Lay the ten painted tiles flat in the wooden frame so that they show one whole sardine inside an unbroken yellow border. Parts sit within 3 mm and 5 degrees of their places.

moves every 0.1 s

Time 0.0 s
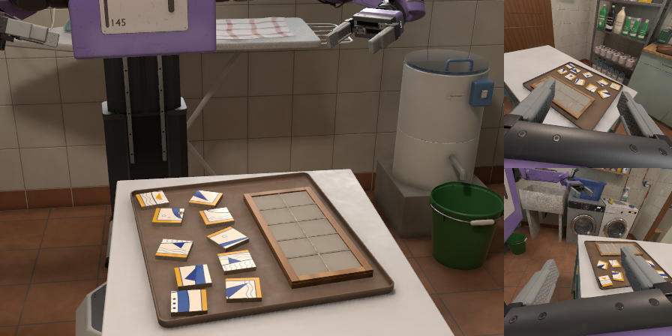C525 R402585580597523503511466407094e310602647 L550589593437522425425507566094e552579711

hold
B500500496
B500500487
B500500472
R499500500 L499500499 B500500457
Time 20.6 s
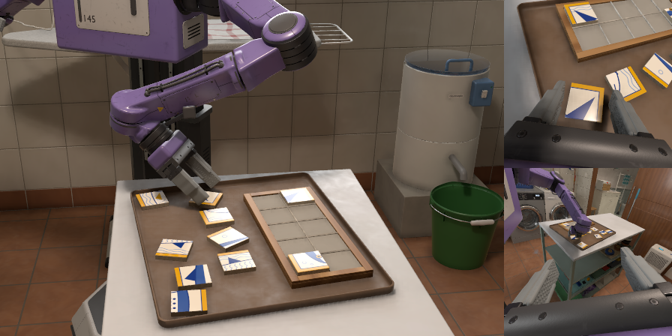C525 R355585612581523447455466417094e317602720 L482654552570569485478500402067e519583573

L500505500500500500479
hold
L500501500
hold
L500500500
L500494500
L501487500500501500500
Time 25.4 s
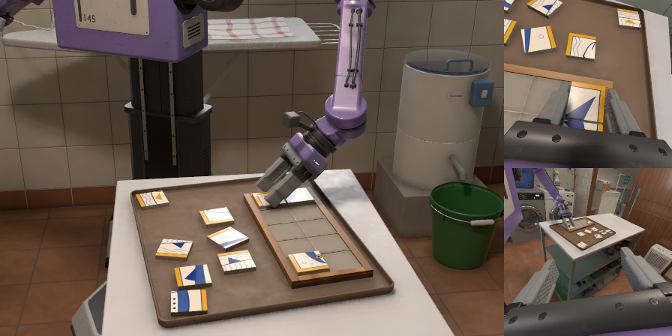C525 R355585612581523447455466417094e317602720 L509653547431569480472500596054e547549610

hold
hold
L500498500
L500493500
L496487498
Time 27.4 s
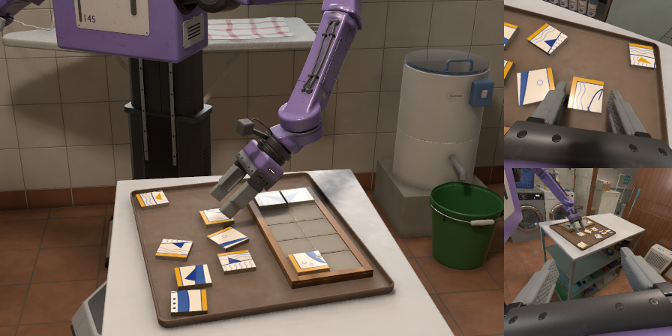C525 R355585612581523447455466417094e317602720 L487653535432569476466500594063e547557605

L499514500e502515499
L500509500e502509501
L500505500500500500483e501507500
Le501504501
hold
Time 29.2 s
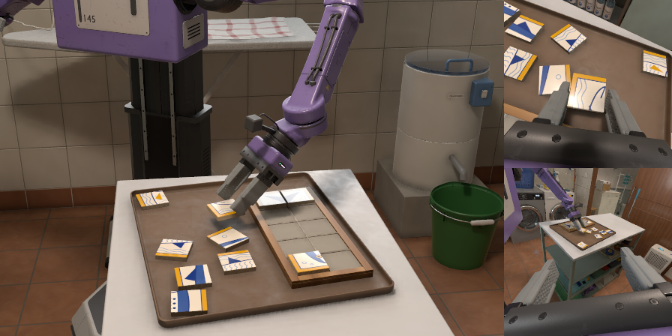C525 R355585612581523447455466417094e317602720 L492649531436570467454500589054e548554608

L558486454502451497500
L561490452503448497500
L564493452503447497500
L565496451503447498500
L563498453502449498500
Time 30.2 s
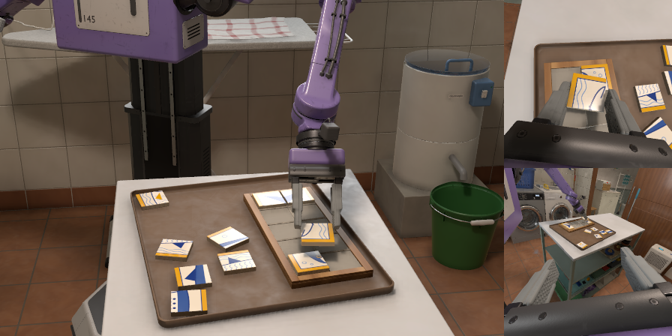C525 R355585612581523447455466417094e317602720 L532645502503575434400500496054e542547600

L516503489502487501500e515533508
L515503489502487500500e512533506
L517503487501485500500e510537504
L518504487501484500500e508539503
L514504490501487500500e505530502
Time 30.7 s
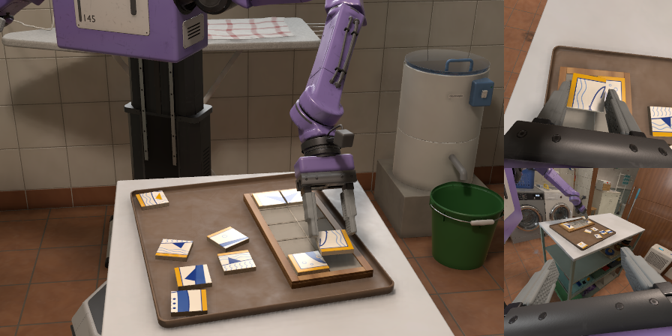C525 R355585612581523447455466417094e317602720 L539646498514576437402500478054e546560602

L509502494
L504501497
hold
hold
hold
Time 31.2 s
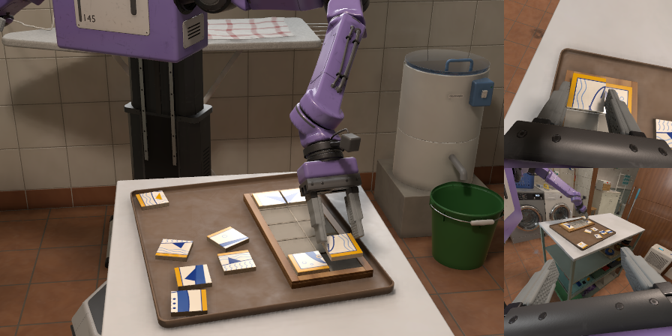C525 R355585612581523447455466417094e317602720 L541647497519577439404500471054e547565602

L500503500
L500508500
L500512500
L500514500
L500512500
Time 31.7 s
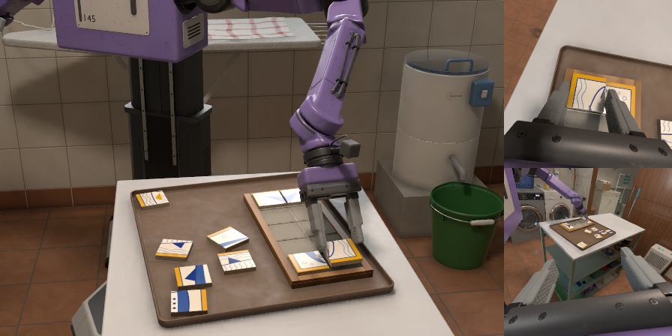C525 R355585612581523447455466417094e317602720 L541650496519577439404500471054e547567602

L500509500
hold
hold
hold
hold
L499500500500500500510
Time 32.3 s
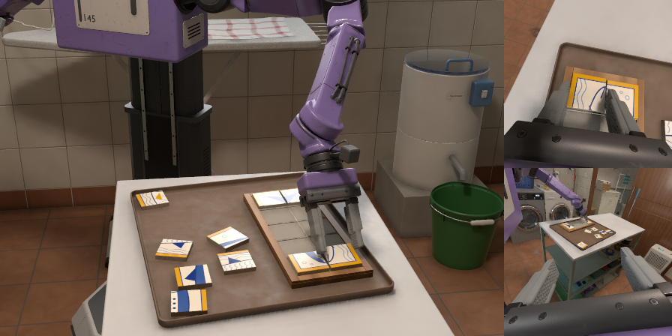C525 R355585612581523447455466417094e317602720 L541652496519577439404500471054e547569602

L499500500500500500509
hold
L500500500
L500497501
L500491501e502496502
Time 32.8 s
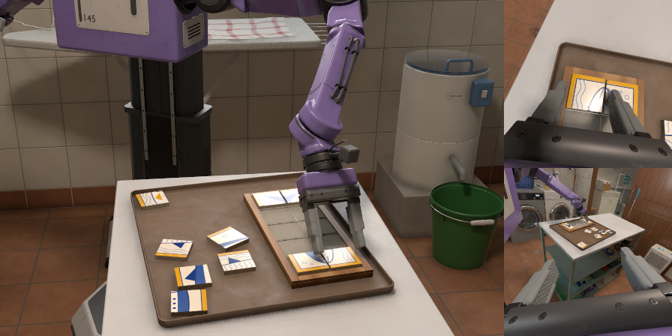C525 R355585612581523447455466417094e317602720 L541652496519577439404500471063e547569602

L495485499
L486483497498500500500
L469484494497500499500
L450487490494501499500
L432490486493502498504e492531487
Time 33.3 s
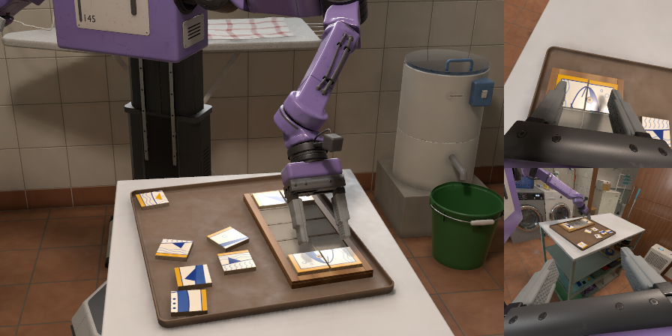C525 R355585612581523447455466417094e317602720 L532646494519575436404500472063e547570602

L421493483491502498500e486536480
L414497482490502498500e478539472
L409500481490502498500e471542468
L409503481490503498500
L412507482490503498500
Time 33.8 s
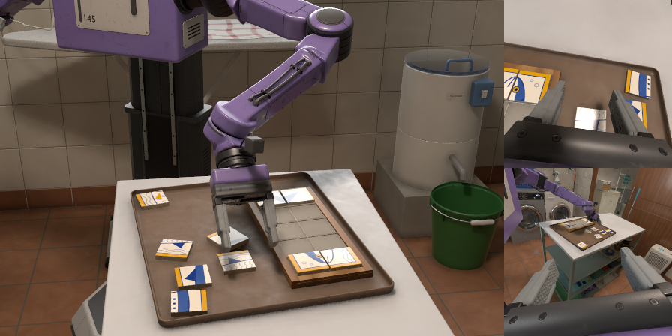C525 R355585612581523447455466417094e317602720 L504646487519567428403500474067e539585593

L423509485491502498500
L438509488492501498500
L457507492
L476504496
L489502499498501500500
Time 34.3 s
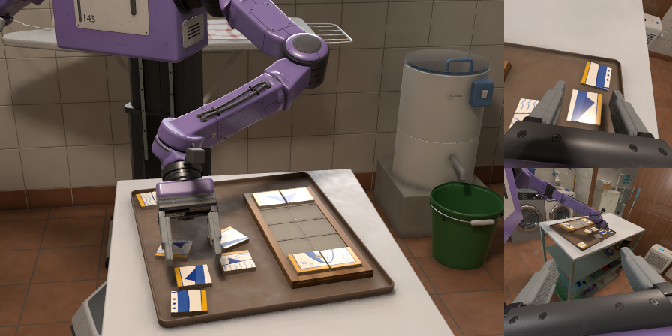C525 R355585612581523447455466417094e317602720 L481649482520560422403500475067e527596583

hold
hold
hold
hold
L500504500
L501508500
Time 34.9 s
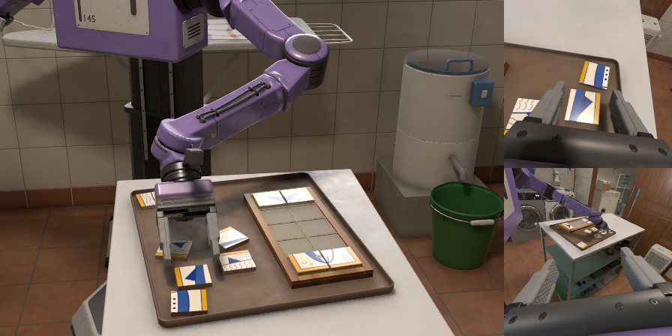C525 R355585612581523447455466417094e317602720 L481649482519559422403500476067e527596583

L501514500
L500516500
L500516500
L500513500
L500509500
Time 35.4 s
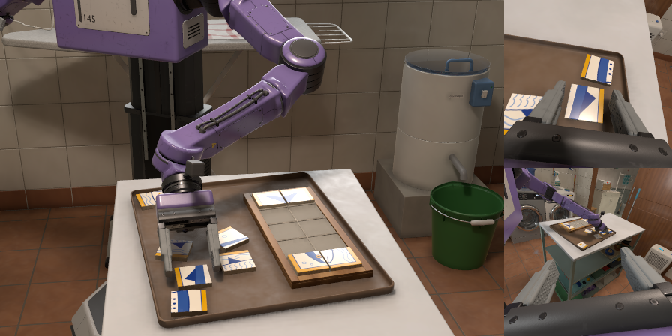C525 R355585612581523447455466417094e317602720 L481655482519559422403500476067e526598583

L500505500500500500479
L500503500
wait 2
L500500500
L500494500501500500490
L502487501
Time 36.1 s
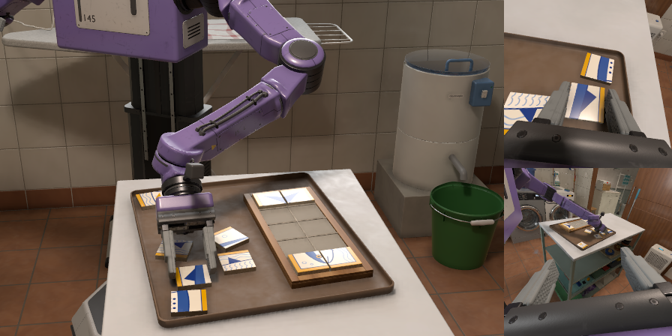C525 R355585612581523447455466417094e317602720 L481655482519559422403500476054e525598583

L508481507e513491506
L518477516500499500500
L535477530
L551477542499498500500
L564482553500498500500
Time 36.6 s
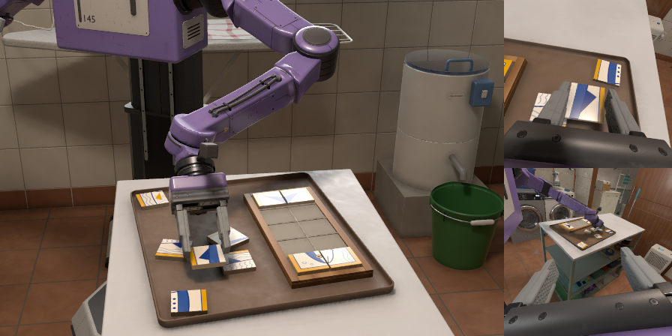C525 R355585612581522447455466417094e317602720 L488648489520559422403500475054e534591589

L571488560500497500500
L572496562
L569502560501497500500
L559507551
L546508539501498500500e509458524
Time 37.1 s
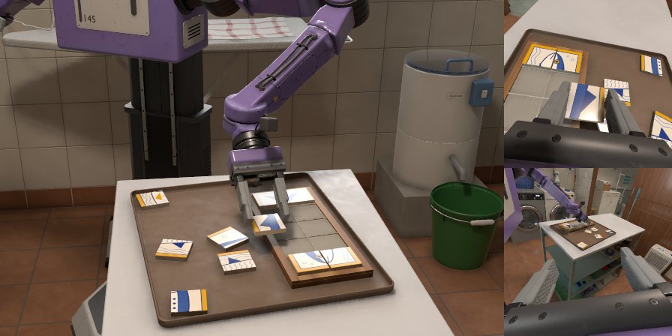C525 R355585612581522447455466417094e317602720 L511645509522559422404500473054e548568606

L529506525e504473514
L515504513
hold
hold
hold
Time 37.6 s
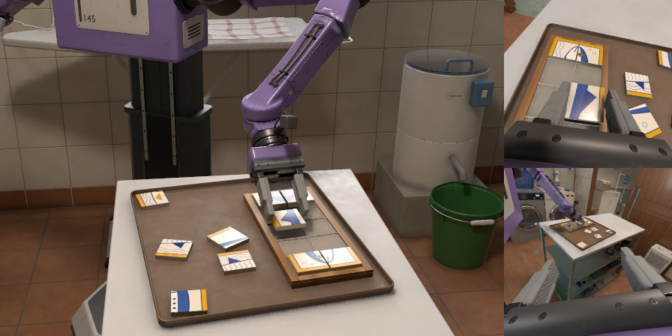C525 R355585612581523447455466417094e317602720 L520647517523560423404500471054e549561609

hold
L501503500
L501507500
L501512500
L500514500
L500513500
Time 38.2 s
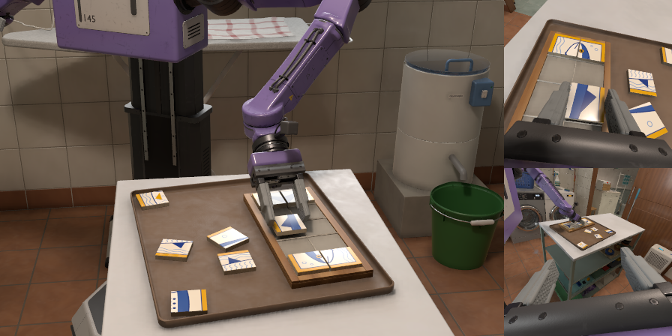C525 R355585612581523447455466417094e317602720 L520651517523560423404500471054e549563608

L500509500
L500505500
hold
L500501500
hold
hold
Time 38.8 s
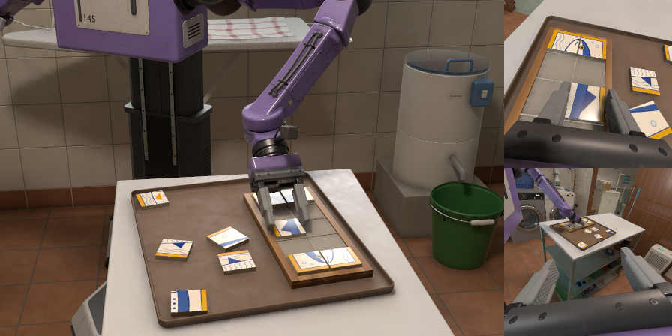C525 R355585612581523447455466417094e317602720 L520652517523559423404500471054e549565608

L500501500500500500510
L500501500500500500509
hold
hold
L500496500
L500490500
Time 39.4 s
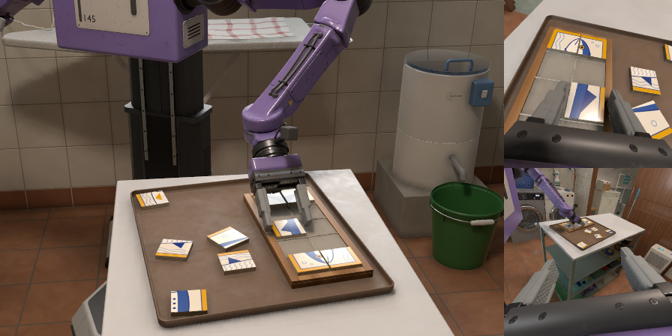C525 R355585612581523447455466417094e317602720 L520653517523559423404500471063e549565608

L496484496
L490482490
L479482479501500500500
L467485466
L456491456502500501504
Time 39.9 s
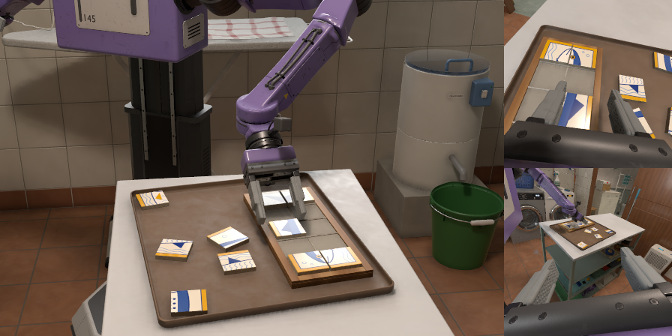C525 R355585612581523447455466417094e317602720 L517647514523560423404500471063e549566607

L449500449
L451507452
L459511460501500500500e474547470
L471510473e479534479
L483506485e487521489
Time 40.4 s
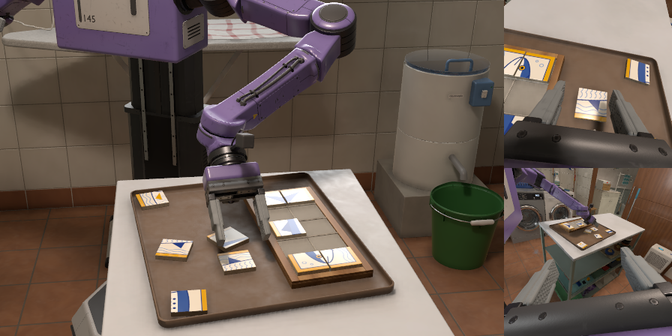C525 R355585612581523446455466417094e317602720 L500648495523561424404500471067e541584594

hold
hold
hold
hold
L500504500
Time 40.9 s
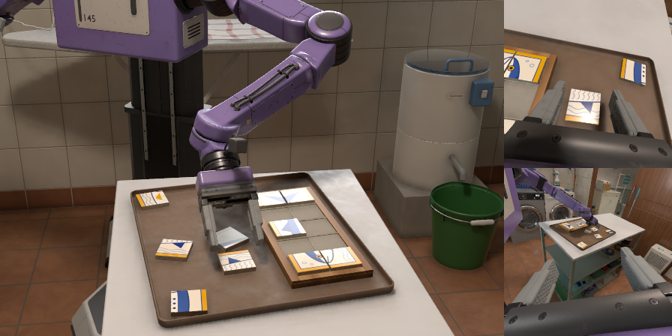C525 R355585612581523447455466417094e318602720 L498649494523561424404500471067e539586593

L500508500
L500513500
L500516500
L500516500
L501513500
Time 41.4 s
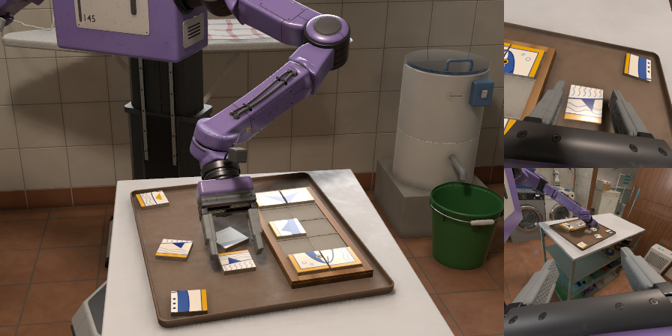C525 R355585612581523447455466417094e318602720 L498654494523561424404500471067e538588593

L500509500
L500505501500500500479
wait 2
L500501500
L500500500
L500494500
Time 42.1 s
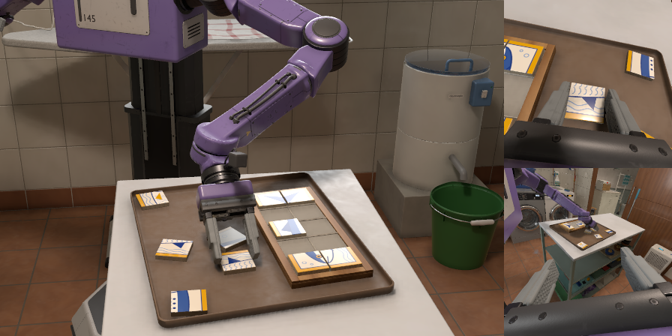C525 R355585612581523447455466417094e318602720 L498655494523561424404500471054e538589592

L501487501500501500500
L505482503500506500500
L510479507500513500500
L519480514500525500500
L527481521500536500500
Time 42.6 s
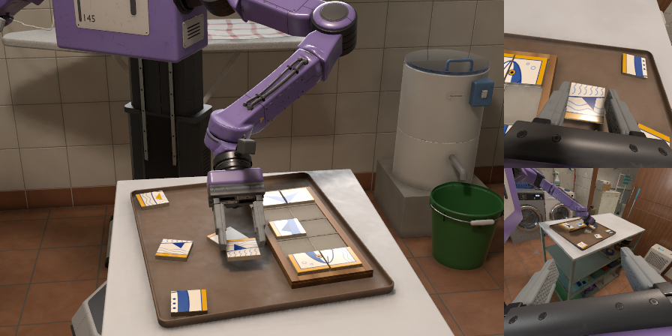C525 R355585612581522447455466417094e318602720 L501649496512561422401501485054e542582596

L533484527500545500500
L537486531501551501500
L539490534501554501500
L540493535501555501500
L541496536500555500500
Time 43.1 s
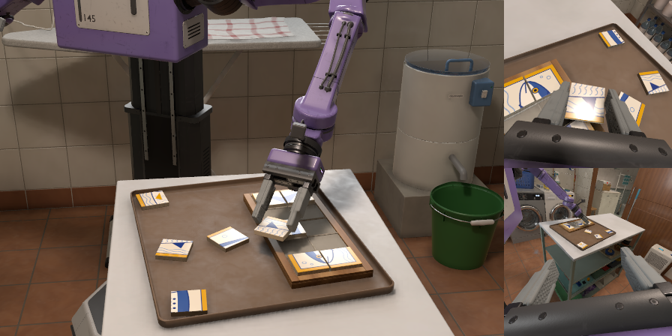C525 R355585612581522447455466417094e318602720 L514645507462561430412500548054e549560609

L542499537500555500500
L542503537501554500500
L541506536501551500500
L535508531501543499500
L527508525501533499500
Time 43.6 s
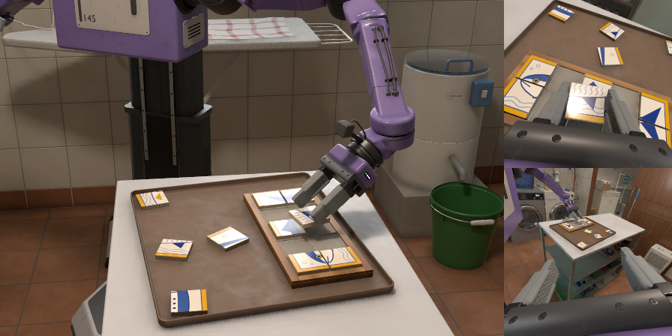C525 R355585612581523447455466417094e318602720 L528646520428561467458501591054e549565606

L517506516501521499500
hold
hold
hold
hold
hold
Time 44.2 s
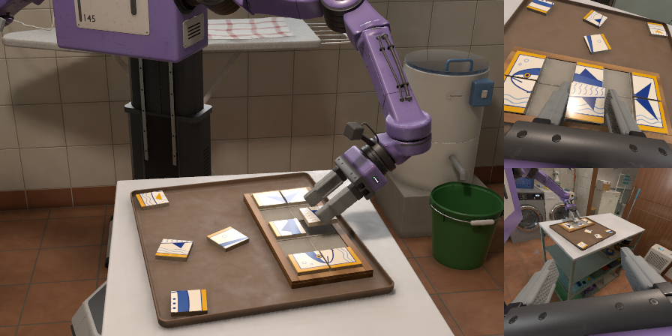C525 R355585612581523447455466417094e318602720 L531647523425562477471500596054e547571604

L500504500
L500508500
L500512500
L500514500
L500512500
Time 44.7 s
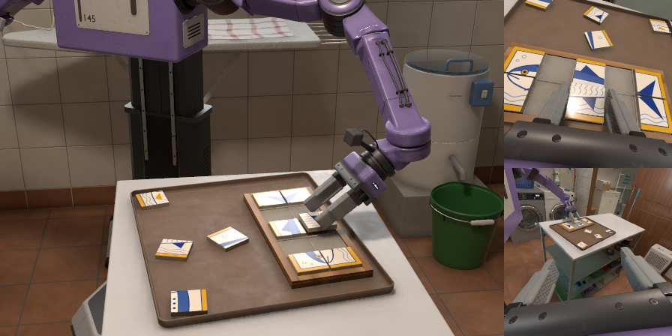C525 R355585612581523447455466417094e318602720 L531651523425562477471500596054e547573603

L500509500
L500506500
hold
hold
hold
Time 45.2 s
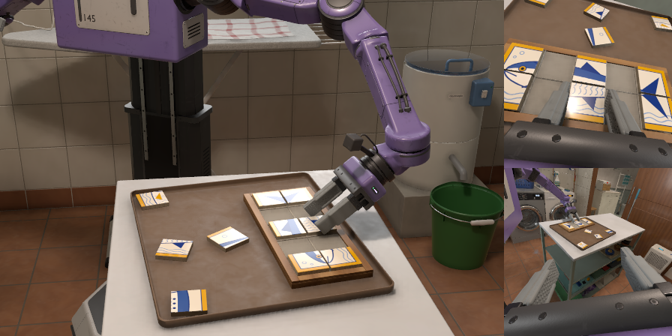C525 R355585612581523447455466417094e318602720 L531652523425562477471500596054e547575602

L500501500500500500510
L500501500500500500509
hold
hold
L500498500
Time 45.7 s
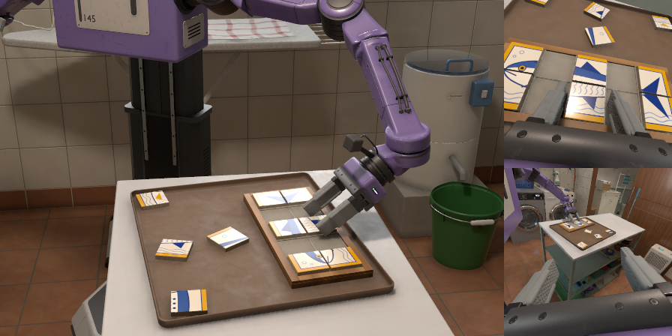C525 R355585612581523447455466417094e318602720 L531653523425562477471500596063e547575602

L500493500
L499487500500499500500
L492483498500497500500
L482482497500494499500
L465484493500489499500
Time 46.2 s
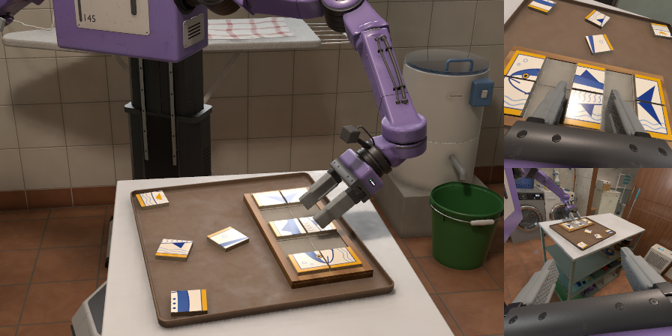C525 R355585612581523447455466417094e318602720 L528648522426562475468500595063e548571604

L449486490501484498504
L436492488501480498500
L430497487501478498500
L428504486501477498500
L431508486501478498500
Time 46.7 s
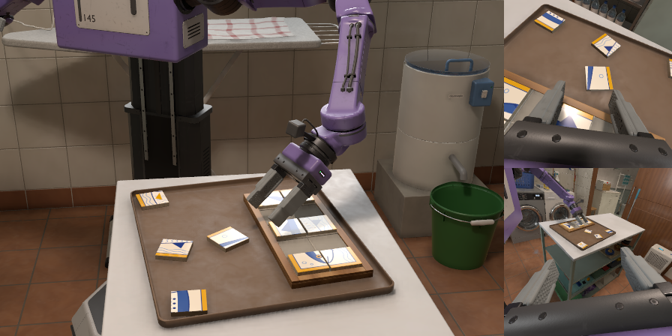C525 R355585612581523447455466417094e317602720 L505646516436564458445500584067e549563608

L442509488500481499500
L456509491500486499500
L472505494500491500500
L486503497500495500500
hold
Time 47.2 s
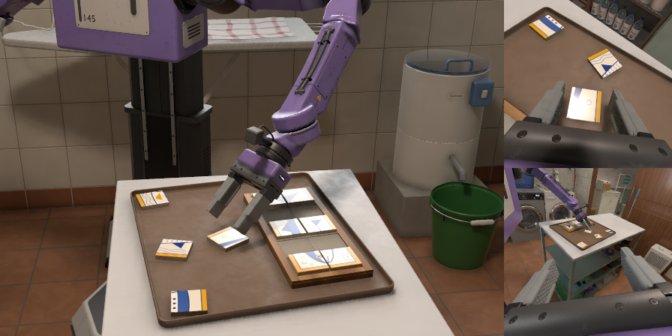C525 R355585612581523447455466417094e318602720 L492649513444565450433500574067e548565605

hold
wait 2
L500504500
L500508500
L500513500
L500516500
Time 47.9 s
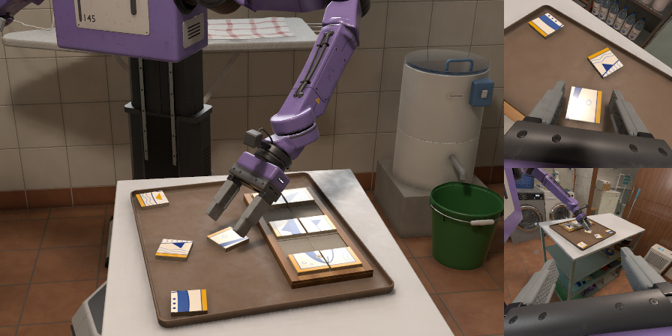C525 R355585612581523447455466417094e318602720 L491651513444565449433500574067e548567605

L500515500
L500513500
L500509500
L500505500500500500479
hold
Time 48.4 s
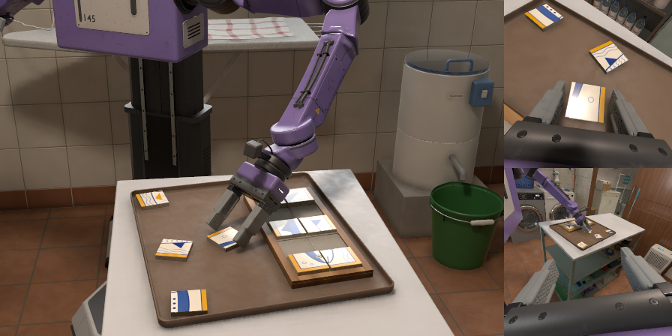C525 R355585612581523447455466417094e318602720 L491656513444565449433500574066e548570604

L500501500
hold
L500500500
L500494500
L501487501500499500500
L505480503500493500500
L511477507500486500500
